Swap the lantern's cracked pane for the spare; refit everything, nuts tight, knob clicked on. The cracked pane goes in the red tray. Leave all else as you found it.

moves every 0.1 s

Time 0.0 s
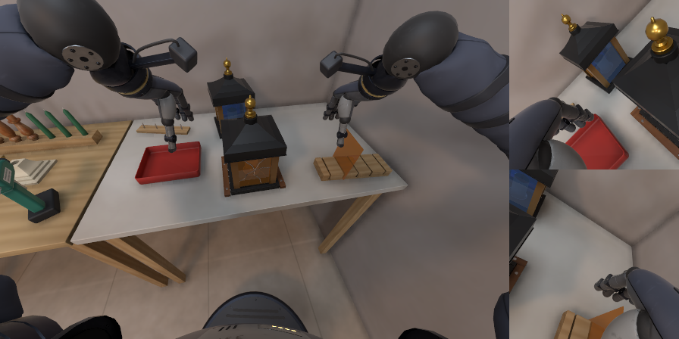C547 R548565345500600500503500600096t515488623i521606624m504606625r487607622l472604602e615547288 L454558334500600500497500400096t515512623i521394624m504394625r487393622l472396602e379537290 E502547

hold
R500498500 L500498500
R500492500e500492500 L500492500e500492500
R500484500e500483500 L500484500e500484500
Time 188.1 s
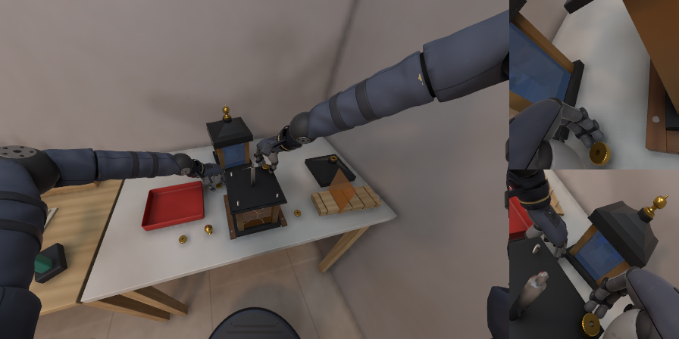C545 R507604357500600500440500580031t515524624i523569625m506570625r490540566l478539559e569505299 L457645371501600501437501422034t515478624i524429626m506429626r490460566l479461560e393555303 E500545

R499500500500525500500e500504503
R499500501500534500500e507515509
R500499501500541500500e506523514
R500500501500546500500e499530520 Lt500500501
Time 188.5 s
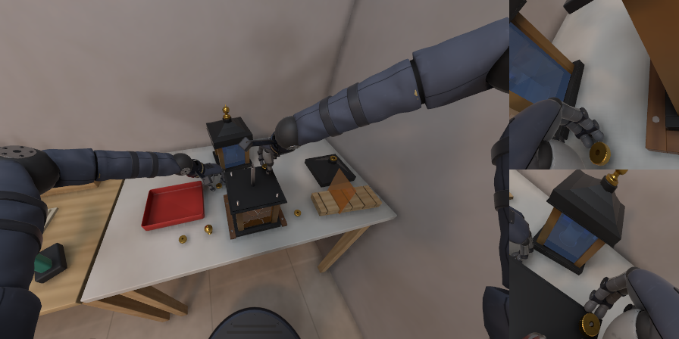C545 R506603358500600500482500598031t515524624i523569625m506570625r490540566l478539559e570510302 L457645371501600501437501422034t515478624i524429626m506429626r490460566l479461560e393555303 E500545

R500500501500551500500e488532522
R499500500500553500500e481538523
R499501499500553500500e476541522 Lt501500500
R500502499499553500500
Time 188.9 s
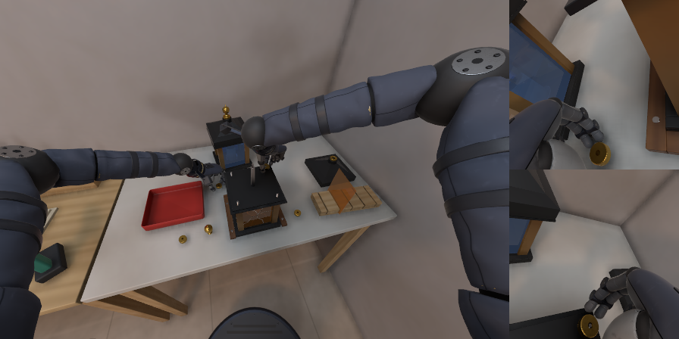C545 R507603358499600501555499584031t515524624i523569625m506570625r490540566l478539559e564525311 L457644371501600501437502422034t515477625i524429626m506429626r490460566l479461560e393555303 E500545

R500502500498553500500
R499501499499553500500
R498501499499553500500 Lt500500499
R499500500499553500500e471528505 Lt500500499
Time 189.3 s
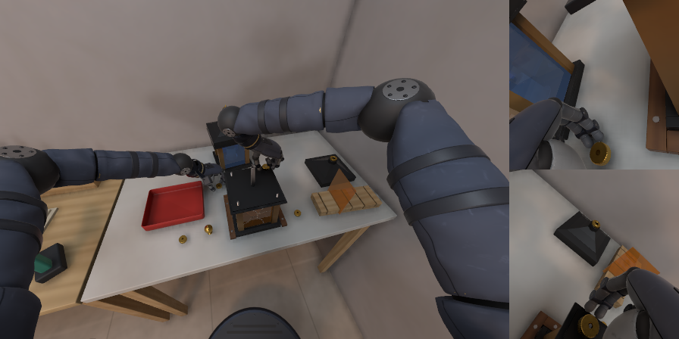C545 R507603358499600501598500521031t515524624i523569625m506570625r490540566l478539559e549534315 L457645371501600501437501422034t515478625i524429626m506429626r490460566l479461560e393555303 E500545

R500500500499552500500t500505500i500496500m500496500
R501502500499552500500e474519500
R500501500500546500500t500505500m500496500e475504496
R500499500500527500500t500502499i500501500m501500500l501500500
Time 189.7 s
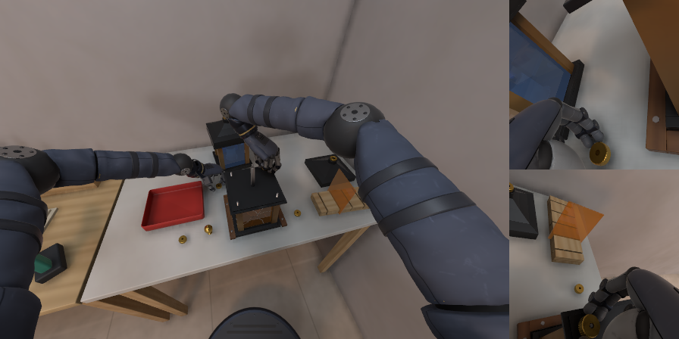C545 R506604357500600500586500449024t514527625i523566625m506566625r490540566l478539559e538542315 L457645371501600501437501422034t515478624i524429626m506429626r490460566l479461560e393555303 E500545

Rt502516495i499494498m500494497r500500499l501500499
Rt504532487i498486495m499486494r500500497l501500497
Rt507546475i497477491m499479490
R501500500500493500500t507547472i497477491m499480490r500500497l501500497 Lt499499501
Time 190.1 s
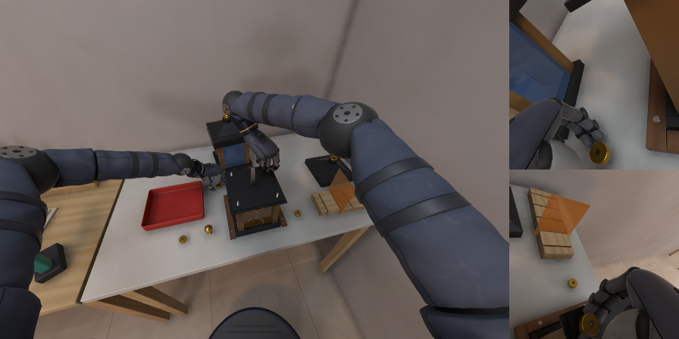C545 R506603357499600500582500442017t515531623i523564624m507562623r490540563l479539557e537542315 L457645370501600501437501422034t515478624i524429626m506429626r490460566l479461560e393555303 E500545

R502500499500474500500r500500497l501501498e516498502
R502500500501456500500t506543476i498478491m497481491l501501498e528502505
R502500500501448500500t504538481i499482493m498485493r500500497l500500498e530490502
R502500500501446500500t503530487i499485495m499488495l500500498
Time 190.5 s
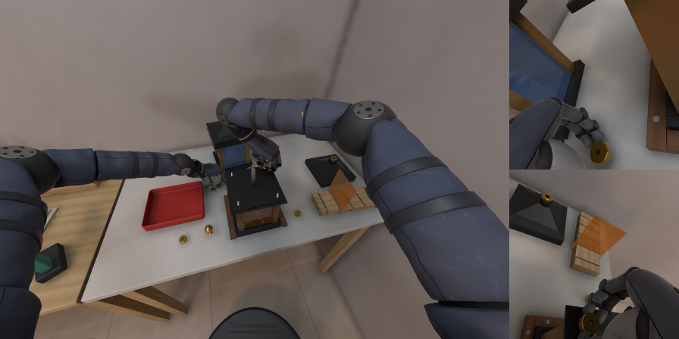C545 R506604357499600500600501492016t515532623i524563624m505562623r490540560l479540554e546540316 L457645371501600501437501422034t515477625i524429626m506429626r490460566l479461560e394555303 E500545

R502500501500446499500t502523492i498490497m501492498r500501497l500500498e530476496
R502500501500446499500t501516495i498493498m501496499r500501497l500501498
R502500501500446500500t501511497i499496499m501498499
R501500501500446500500t501508498i499498500m500499500r500501498l500501499
